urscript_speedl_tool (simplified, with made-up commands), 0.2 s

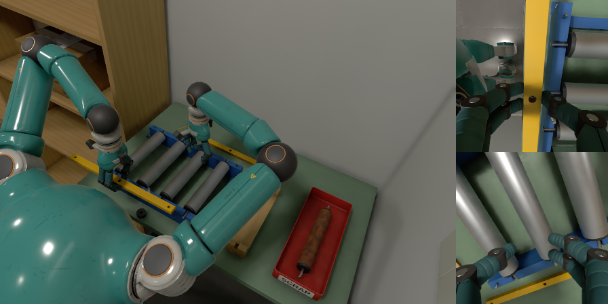R -34 746 715, 0 100 1, -62 0 79, 41, tips 0 -30 145, 12 29 147, -12 29 146. L -255 739 579, 0 100 1, 48 -1 88, 16, tips 0 17 145, 12 -16 146, -12 -15 145. Base. Camera 861, 6 71 70, 100 -9 0

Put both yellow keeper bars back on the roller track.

right: speedl(in_tool([-0.191, 0.043, 0.004, 0.01, 0.01, 1.36]), a=5)
right: rq_move(185)
right: set_thumb([0.000, 0.019, -0.004])
right: set_index([0.000, -0.019, 0.000])
right: set_middle([0.000, -0.014, 0.000])
left: speedl(in_tool([0.000, 0.000, 0.000, 0.00, 0.00, 0.00]), a=5)
left: rq_move(253)
left: set_thumb([0.000, 0.000, 0.000])
left: set_index([0.000, 0.000, 0.000])
left: set_middle([0.000, 0.000, 0.000])
set_base([0.000, 0.000, 0.00])
